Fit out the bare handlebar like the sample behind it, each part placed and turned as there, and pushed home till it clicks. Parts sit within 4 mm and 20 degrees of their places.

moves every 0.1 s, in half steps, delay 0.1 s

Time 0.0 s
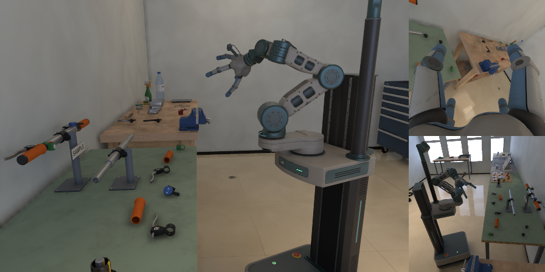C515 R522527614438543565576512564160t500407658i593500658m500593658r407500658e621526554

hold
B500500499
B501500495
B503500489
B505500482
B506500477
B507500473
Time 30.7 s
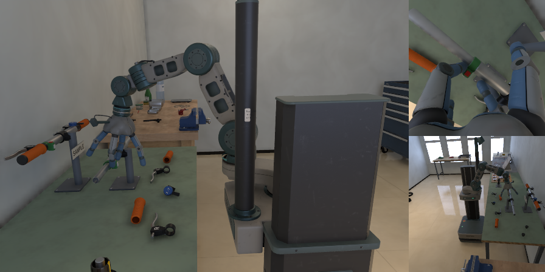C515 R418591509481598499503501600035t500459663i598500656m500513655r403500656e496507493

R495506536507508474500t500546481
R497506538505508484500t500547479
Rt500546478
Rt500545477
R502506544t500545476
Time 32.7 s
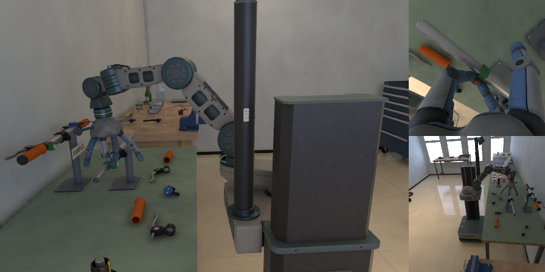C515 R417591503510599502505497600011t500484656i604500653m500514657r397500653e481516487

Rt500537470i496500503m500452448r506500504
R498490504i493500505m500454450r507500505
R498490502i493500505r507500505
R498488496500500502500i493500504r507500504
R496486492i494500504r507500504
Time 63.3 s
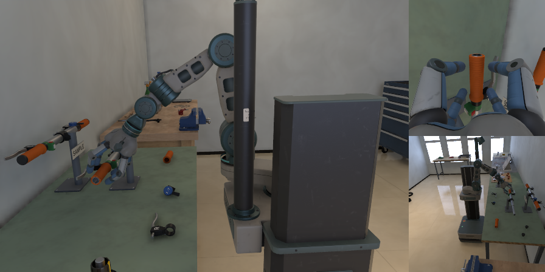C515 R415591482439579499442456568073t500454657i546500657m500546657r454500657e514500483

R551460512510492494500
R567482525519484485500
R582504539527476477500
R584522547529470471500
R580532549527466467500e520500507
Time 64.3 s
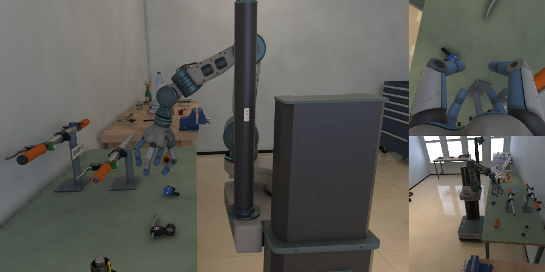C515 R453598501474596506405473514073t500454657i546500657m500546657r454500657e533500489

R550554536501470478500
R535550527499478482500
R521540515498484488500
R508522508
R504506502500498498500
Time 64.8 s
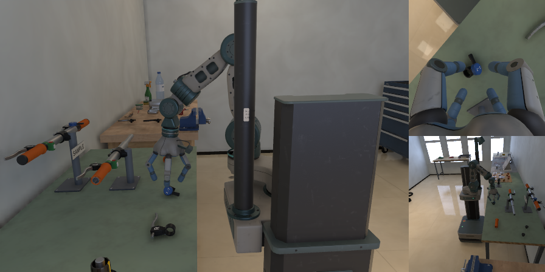C515 R464611508490599501401490492073t500454657i546500657m500546657r454500657e525500495

R500500500
hold
R500502500t500505500i495500500m500495500r504500500
R498514500
R496528498t500505500i495500500m500495500r504500500
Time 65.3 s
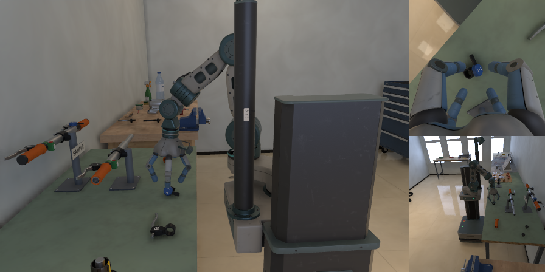C515 R464612508490599501401490492069t500456657i544500657m500544657r455500657e524500495

R496534498t500505500i495500500m500495500r504500500
R496532500t500505500i495500500m500495500r504500500
R496530500t500505500i495500500m500495500r504500500
R498526500t500505500i496500500m500495500r504500500
R500516500t500505500i496500500m500496500r504500500
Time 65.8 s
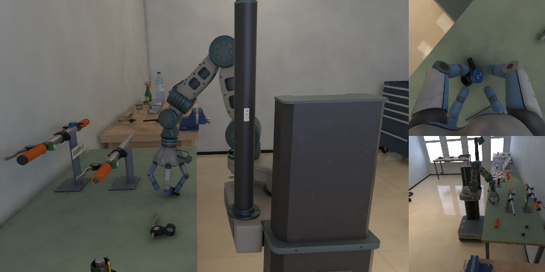C515 R463620508490600501401490492053t500464657i537500657m500537657r461500657e517501497

Rt500505500i496500500m500496500r504500500
R500500500t500505500i496500500m500496500r504500500
Rt500502500i496500500m500496500r499500500
Rt500499500i496500500m500496500
Ri496500500m500496500r499500500
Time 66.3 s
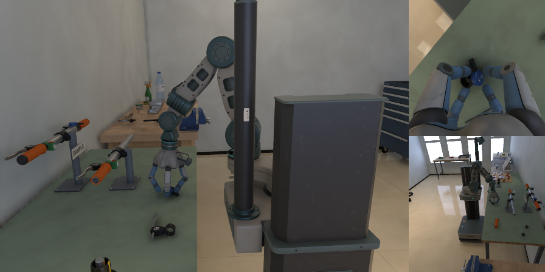C515 R463622508490599501401490492042t500470658i531500657m500531657r463500657e515502497

Ri496500500m500496500
Ri496500500m500496500
Ri496500500m500496500
Ri496500500m500496500
Ri496500500m500496500
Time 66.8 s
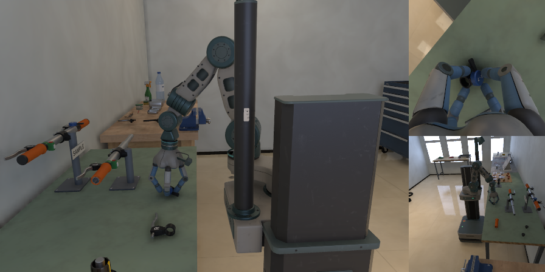C515 R462621508490599501401490492038t500468658i525500657m500525657r463500657e515502497

Ri496500500m500496500
Ri496500500m500496500
Ri496500500m500495500
Ri495500500m500498500
Rt500509497i488500494m500489494r513500496
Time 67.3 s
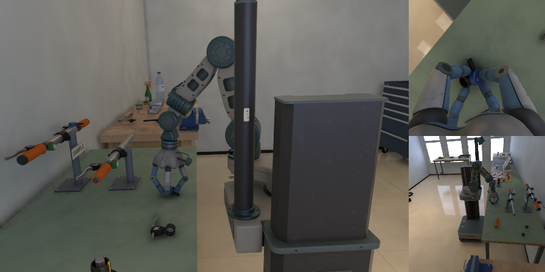C515 R462621508490599501401490492032t500468658i520500658m500520658r463500657e515502497

Rt500523489i469500479m500469479r534500484
Rt500534480i456500462m500455462r548500469
Rt500530483i462500470m500461470r538500478
Rm500463471r535500480
R500498500t500536480i462500468m500461467r526500484
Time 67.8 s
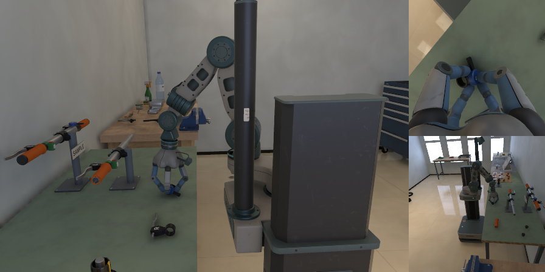C515 R462621508490599501401490492027t500468657i513500654m500514655r479500652e515502497

R500482500t500541475i459500462m501458460r531500479
R498462498502496502500t500541474i457500459m501456457r533499477
R494444488506488508500i457499459m501456457r533499477
R485436477512480512500t500542472i456499456m501455454r534499475
R476432463515470515500i456499457m502455455r528499480
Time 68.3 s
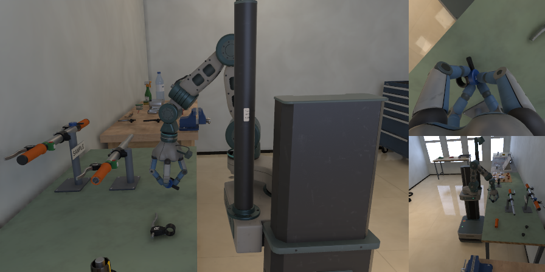C515 R461612506486599504402487486026t500468657i513500654m500513654r483500650e522500495

R468432453517460517500i456499457m502455455r528498480
R464436449513456517500t500543471i456499456m502455454r528498480
R464438449509454516500i456499456m503455454r527498481
R464442451503452514500i456498456m503455454r527498481
R464444453496452512500t501543471i456498455m503456454r527498481
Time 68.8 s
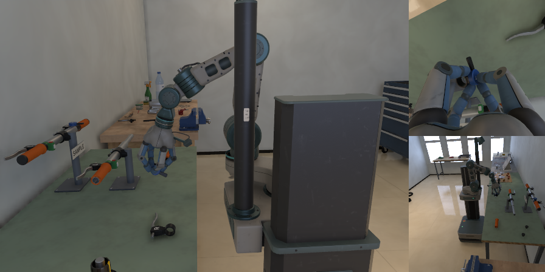C515 R452595494469595506418476449026t500468657i512500654m500513654r483500650e535500491

R466450459490454510500t501543471i456498455m503456454r526498482
R468454461486456509500t501543471i456498455m504456455r526497483
R471458465482460507500t501544470i456498454m504456454r525497483
R471462467478462507500t501544470i456498454m504456454r525497484
R471464469476464507500t501544470i455498453m504456454r524497484
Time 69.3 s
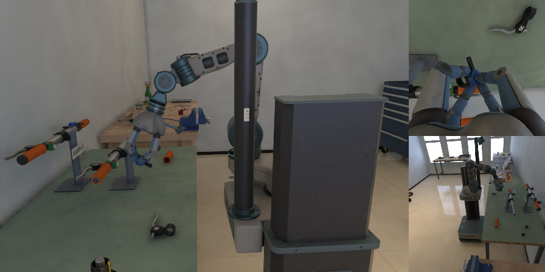C515 R443582482463591483446464424026t500468657i512500654m500513654r483500650e536500494

R473466469474466509500t501544470i455498453m504456455r524497485
R473466469472470509500t501544470i455498453m505456455r523497486
R473466469470472509500t501544470i455498453m505456455r523496486
R473468471470472507500t501544469i455498452m505456455r523496486
R473470471472476507500t501544469i455498452m505456455r522496487
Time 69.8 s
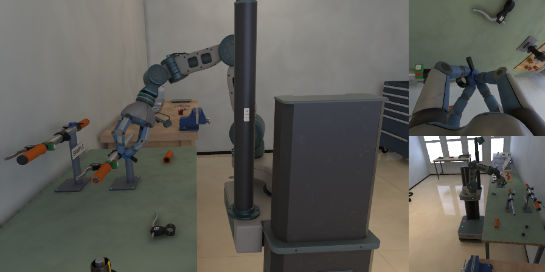C515 R436572473466581452473443422026t500468657i512500654m500513654r483500651e524500500

R477474475476482507500t501544469i455497451m505456455r522496487
R485480481482486505500t501544469i454497451m506456455r521496488
R494490490490492502500t501544469i454497450m506456455r521496488
Rt501544469i454497450m506456455r520495488
R500498498t501544469i454497450m506456456r520495489
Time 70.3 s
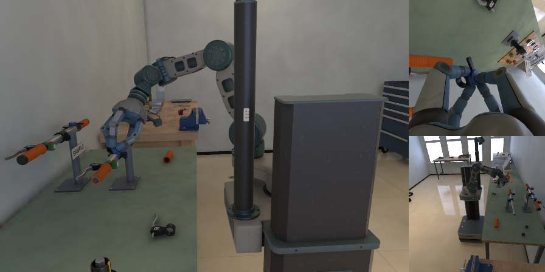C515 R431567468470571436486431429026t500468656i512500654m500513654r483500651e513504506

Rt501544469i454497450m506457456r520495489
Rt501544469i457497453m506458457r523495487
Rt501544469i457497453m506458457r523495487 B504500500
Rt501544469i457497452m507458457r522495487 B510500500
Rt501544469i457497452m507458457r522494487 B517500499
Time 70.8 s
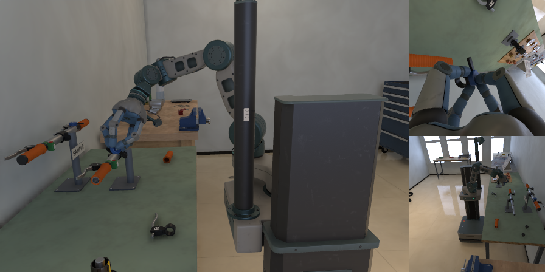C515 R431567468470571436486431429025t500468656i509500653m500512654r481500652e513504506

Rt501544469i457497453m507458458r522494488 B524500498
Rt501544469i457497452m507458458r521494488 B531500498
Rt501544469i457496452m507458458r521494488 B537500497
Rt501544468i457496452m507458458r521494488 B543500497
R500500502t501544468i457496452m507458458r521493488 B549500497
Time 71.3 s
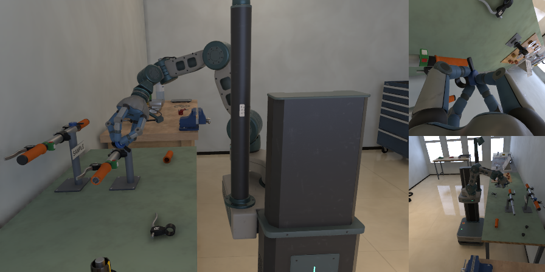C515 R430567486470571436486431429025t500468656i509500653m500512654r481500652e512504521

Rt501544468i457496452m508458458r521493488 B554500497
Rt501544469i457496452m508458458r521493489 B558500497
Rt501544469i457496453m508459458r520493489 B561500497
Rt501544469i457496452m508459458r520493489 B564500497
Rt501544469i457496453m508459459r520493489 B567500497
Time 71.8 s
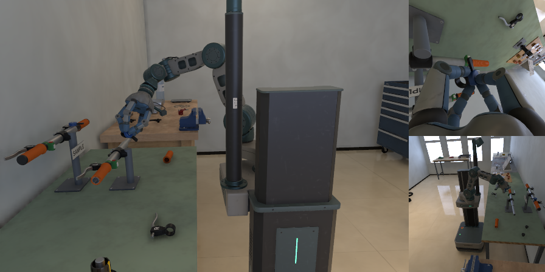C515 R429567519469571437485431430025t500468655i509500652m500512654r481500652e511504552

Rt501544469i457496453m508459459r520492489 B569499497
Rt501544469i457495453m509459459r520492489 B570499497
Rt501544469i458495453m509459459r520492489 B570500498
Rt501544469i458495453m509459459r520492489 B569500500
Rt501544469i457495453m509459459r520492489 B568500498
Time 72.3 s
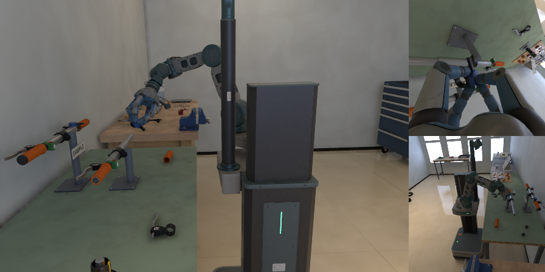C515 R428567559468571437484431430025t500468655i509500652m500512654r481500652e511504592

Rt501544469i457495453m509459460r520492490 B567500497
Rt501544469i457495454m510459460r519491490 B564500497
Rt501544469i458495454m510459460r519491490 B560500497
Rt501544469i458495454m510460460r519491490 B556500497
Rt501544469i457495453m510460460r519491490 B552500498
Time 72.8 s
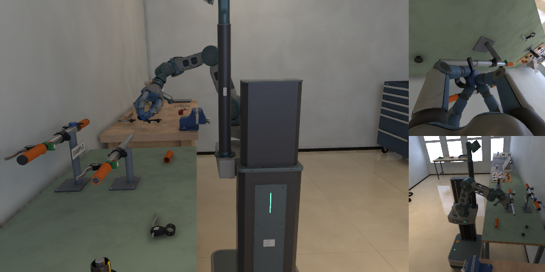C515 R428567596468571437484431430025t500468655i509500652m500512654r481500652e510504629

Rt501544469i457495453m510460460r519491489 B547500498
Rt501544469i458494454m510460460r520491489 B542500498
Rt501544468i458494454m510460460r520491489 B536500498
Rt501544468i458494454m510460460r520491489 B529500499
Rt501544468i458494454m510460460r520491489 B522500499
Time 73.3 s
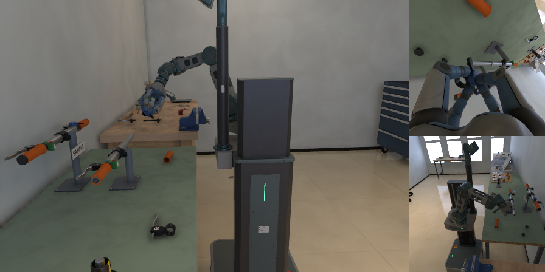C515 R427567621467571437483430430025t500468655i509500652m500512654r481500652e511504654

Rt501544469i458494455m510460461r520491490 B515500500
Rt501544469i458494455m510460461r520491489 B508500500
Rt501544469i458494455m510460461r520491489
Rt501544469i458493454m510460461r520491489
Rt501544469i458493454m510460461r520491489
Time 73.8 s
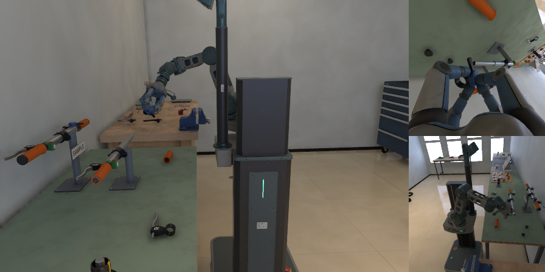C515 R428567627467571437483431430025t500468655i509500652m500512654r481500652e511504662

Rt501544469i458493455m510460461r520491489
Rt501544469i458493455m510460461r520491489
Rt501544469i458493455m510460461r520491489
Rt501544469i458493455m510460461r520491489
Rt501544469i458493455m510461462r520491489
Rt501544469i458492455m510461462r520491489
Rt501544469i458492456m510461462r520491489
R500500500t501544469i458492456m510461462r520491489
R498510494494494502500t501544469i458492456m510461462r520491489
R493520485489488507500t501544469i458492456m510461462r520491489
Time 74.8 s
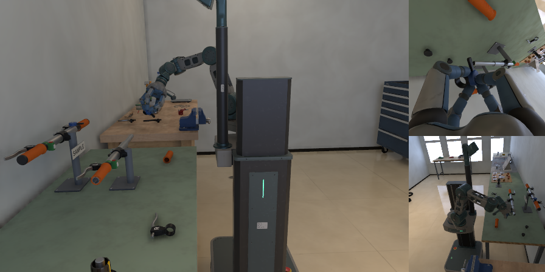C515 R427567627467571437483431430025t500468655i509500652m500512654r481500652e511504662

R488528481485484511500t501544469i458492456m510461462r520491489
R490530479481480516500t501544469i458492456m510461462r521491488
R490530479477480518500t501544469i458492456m510461462r521491488
R490528481477480518500t501544469i458492456m510461462r521491488
R490528479477482518500t501544469i458492456m510461462r521491488
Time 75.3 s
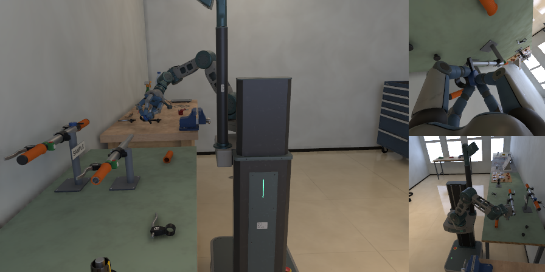C515 R425574621471557423502420440025t500468655i509500652m500512654r481500652e500510667

R492528477478482520500t501544469i458492456m510461462r521491488
R494528474478484520500t501544469i458492456m510461462r521491488
R494528472478486520500t501544469i458492456m510461462r521491488
R496524472481488518500t501544469i458492456m510461462r521491488
R498518476485492513500t501544469i458492456m510461462r521491488
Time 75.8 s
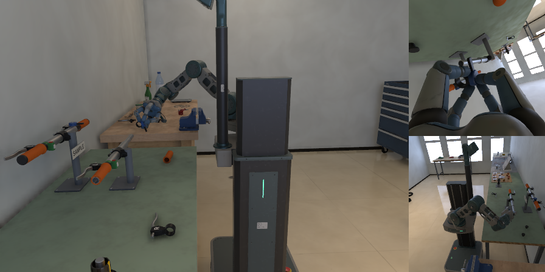C515 R423581614476535409525412459025t500468655i509500652m500512654r481500652e487522673

R501510486t501544469i458492456m510461462r521491488
R502504496496500502500t501544469i458492456m510461462r521491488
Rt501544469i458492456m510461462r521490488
R500500500500500500500t501544469i458492456m510461462r521490488
Rt501544469i458492456m510461462r521490488
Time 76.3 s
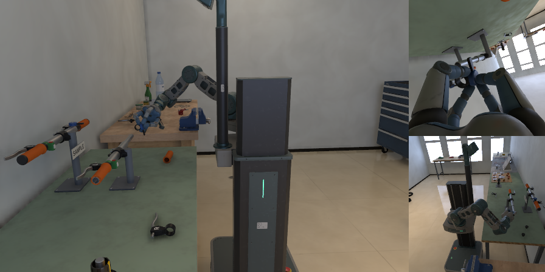C515 R422583611477527406532411467025t500468655i509500652m500512654r481500652e483528674

R493510493t501544469i458492456m510461462r521490488
R483522485t501544469i458492456m510461462r521490488
R476530482500498500500t501544469i458492456m510461462r521490488
R478532482t501544469i458492456m510461462r521490488
R483526483t501544469i458492456m510461462r521490488
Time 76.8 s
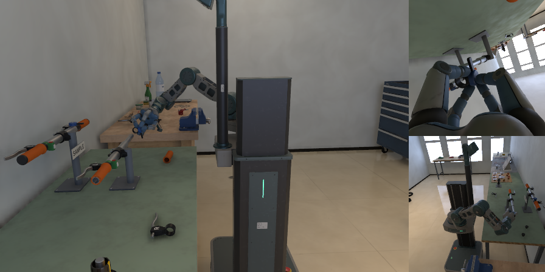C515 R419587609478527406532411467025t500468655i509500652m500512654r481500652e479531672

R487520483t501544469i458492456m510461462r521490488
R495510482t501544469i458492456m510461462r521490488
R501504482t501544469i458492457m510461463r521490488
R499500486t501544469i458492457m510461463r521490488
R495500490t501544469i458492456m510461462r521490487
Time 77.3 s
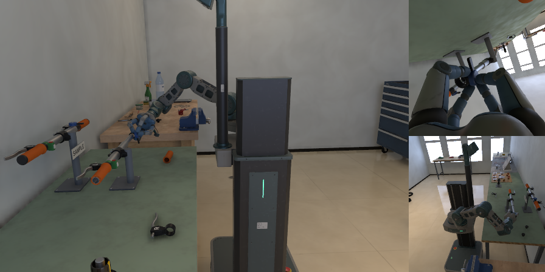C515 R417592604478527406533411467025t500468655i509500653m500512654r481500652e475534670

R498498494t501544469i459492457m510461462r521490488
R502498498t501544469i460492459m510461462r521490488
R502500498t501544469i459492457m510461462r521490488
Rt501544469i458492456m510461462r521490488
Rt501544469i458492456m510461462r521490488
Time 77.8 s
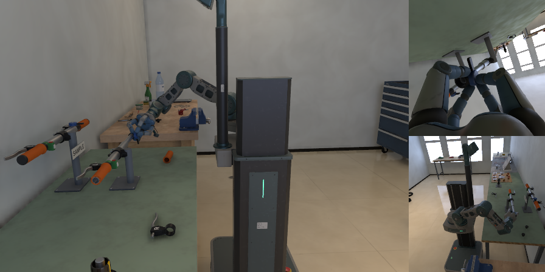C515 R416592602478527406533411467025t500468655i509500653m500512654r481500652e475534669

Rt501544469i459492457m510461462r521490488
R500498498t501544469i459492458m510461463r521490488
R500496480501498492500t501544469i459492457m510461462r521490488
R500496456501496484500t501544469i458492456m510461462r521490488
R497494440500496474500t501544469i458492456m510461463r521490488
R497492436499498466500t501544469i458492456m510461463r521490488
R495492438501500462500t501544469i459492456m510461462r521490487
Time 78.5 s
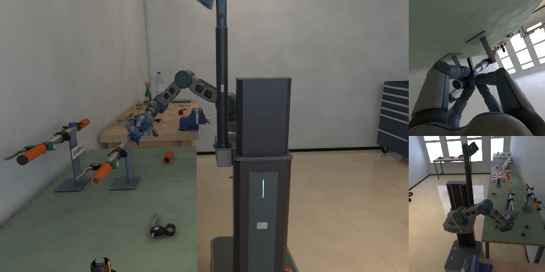C515 R416591595483529406523408467025t500468655i509500652m500512654r480500652e472533663

R495492440501500462500t501544469i459492456m510461462r521490487
R495492440501500462500t501544469i459492458m510461462r521490487
R493492442501500462500t501544469i458493456m510461463r521490488
R493494444501500464500t501544469i458493456m510461463r521490488
R494496448501500468500t501544469i459492457m510461463r521490488
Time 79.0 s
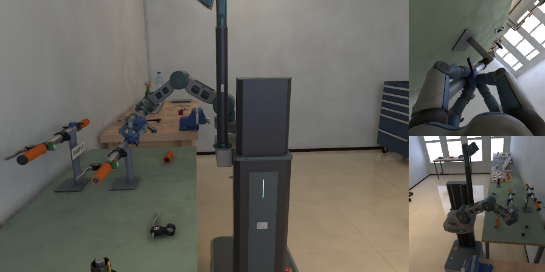C515 R415589579495534406490406467025t500468655i509500652m500512654r480500652e467534651

R496496454502502476500t501544469i458493456m510461463r521490488
R499496462503502486500t501544469i460492459m510461463r521490488
R500498480503502494500t501544469i459492457m510461463r521490488
Rt501544469i458492456m510461462r521490488
R501500494t501544469i458493456m510461463r521490488
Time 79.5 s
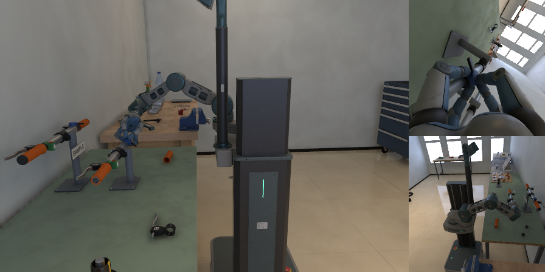C515 R413588569500536407471411465025t500468655i509500652m500512654r480500652e463535644

Rt501544469i459492457m510461463r521490488
Rt501537477i463495465m508465470r518494491
R502500496498498500500t500516493i485497490m503486491r507497497
Rt500499500i501500500m500501500r499500500
R503500494500502504500t500498500i503500500m500503500r497500500
R503500494505510510500m500502500r498500500
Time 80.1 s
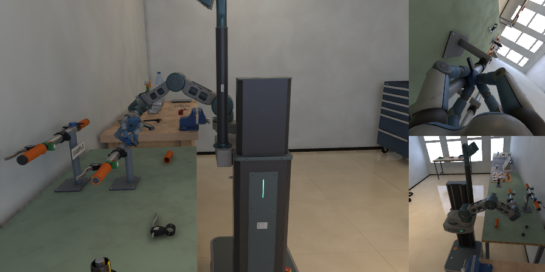C515 R413588569501536407471411465027t500467655i510500653m500513654r480500652e463535644

R506498496509518515500
R508498495512526519500r498500501
R508498499516532519500
R508496499517534517500
R508498497519536514500
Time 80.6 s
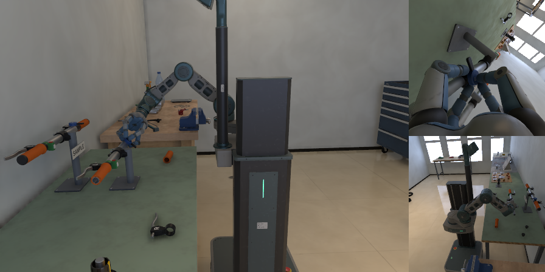C515 R414588567479542412476410463032t500464656i512500653m500515654r477500652e475520642

R506498498519538510500t500502499
R504498498517540507500
R502500498514542503500t500502499i499500500r501500500
R498502498512544501500t500502499r502500500
R494502499510546499500
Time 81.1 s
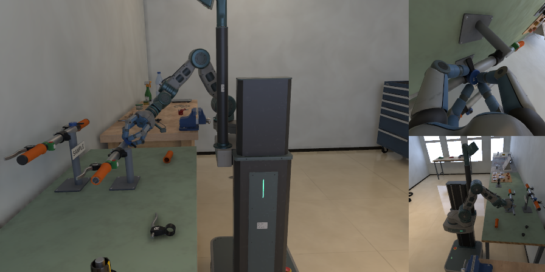C515 R415588568447551432469414459031t500465655i513500653m500515654r477500652e495506633

R492504499508548495500
R488506499504550496500t500501500i496500499
R484506501502548496500i495500499e526492428
R482508503502544496500i494500499e516496428
R482510503500538498500t500501501i493500499e505500441
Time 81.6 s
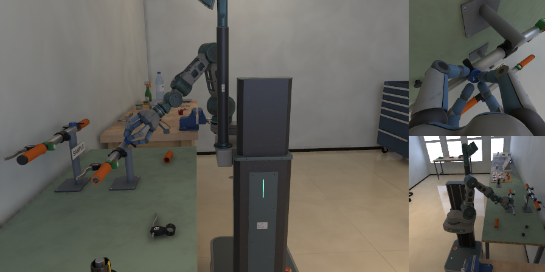C515 R415587568427556460452417471030t500466655i516500653m500515654r479500652e507501619

R478510504500528500500i491500498
R480512504500518498500t500501500i490500498
Ri490500498
Ri489500497
Ri488500496
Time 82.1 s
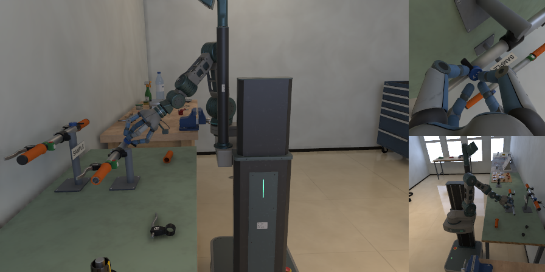C515 R415586569422556474447417481031t500465656i516500654m500515654r479500652e510500613

Rt500502501i497500502m500502503r494500505
R480516502502506496500t500501502i500500503
R478516502503506494500t500502501i501500503m500501503r496500504
Rt500504500i500500502m500498501r501500501
Rt500505500m500496501r503500501
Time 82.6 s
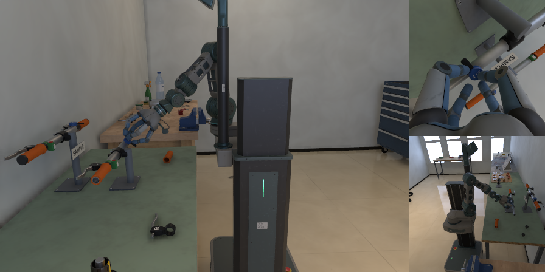C515 R415586569423558474445418481033t500465657i516500655m500517657r473500657e510500613

Rm500495500r504500500
Rt500506499m500495500r504500500
Rt500507499m500494500r505500500
Ri502500502m500495500
Rt500501499i504500502m500495500r504500500
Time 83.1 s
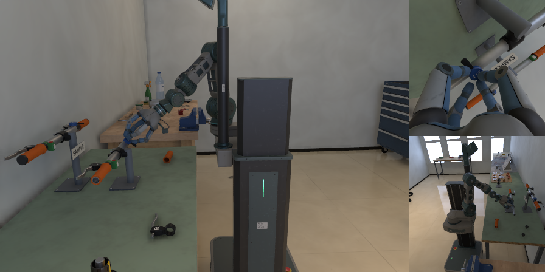C515 R415586569423558474445419481022t500468658i516500655m500510658r479500657e510500613

Rt500501499r504500500
Ri505500502m500499499r504500500
Rt500501500i506500503m500500499r504500500
Rr505500500
Ri507500504r505500500
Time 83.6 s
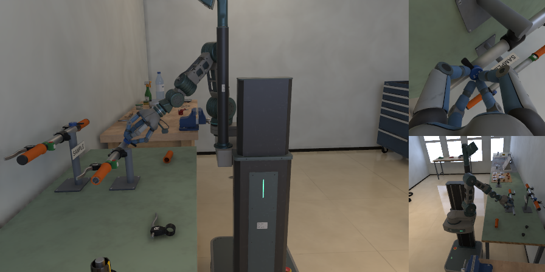C515 R415586569423558475445419481022t500468658i518500654m500508658r484500657e510500613

Rr505500500
Rr506500500
R480518500502504498500r507500499
R478516500501502490500t500506498i499500501m500491496r511500495
R476514502502502482500r510500494
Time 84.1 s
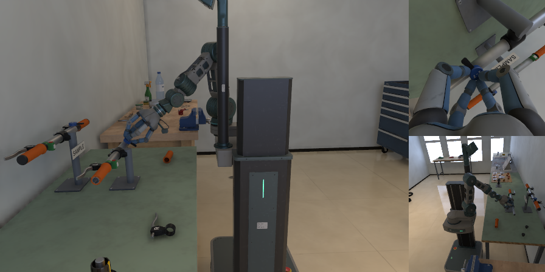C515 R415586569423559475444419481022t500468658i518500654m500509658r487500659e510500613

R472510502502502472500
R472508504503502464500
R472506504503500460500
R476506506503498458500
R480506506503498458500
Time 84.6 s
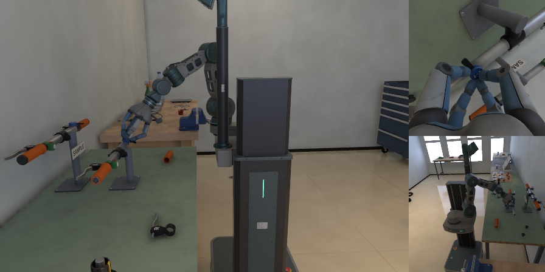C515 R412585569443578474424438480019t500469657i519500654m500508658r488500658e507501615

R480504506501498460500
R486502505501498466500
R490502501502498474500i497500499m500492496r510500495
R497502486503498486500t500504499
R499502468
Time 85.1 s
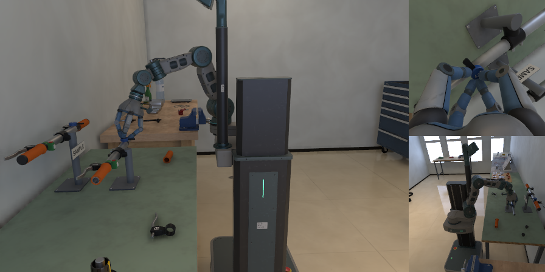C515 R409585570469591474410463479016t500472656i518500655m500507658r488500658e494505614

R502502458
R504502450500498500500
R504502449
Rm500493496
R505504469
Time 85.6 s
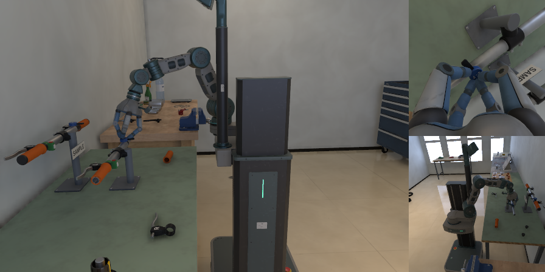C515 R409585568470592477409465479016t500471657i516500654m500506657r487500659e492506611

R505504486
R503504494
R504504500
R504504498
R502504498
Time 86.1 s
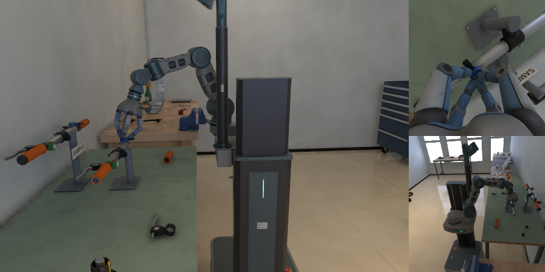C515 R409585569469592475410464477015t500472656i516500654m500506657r487500659e493505612

hold
R502504498
hold
R502504500
hold
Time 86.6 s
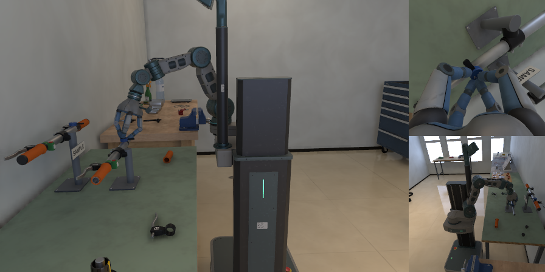C515 R409585569469592475410464478015t500472656i516500654m500506657r487500659e493505613

R500502504
R500502506
hold
Ri499500500
R500502500r511500495
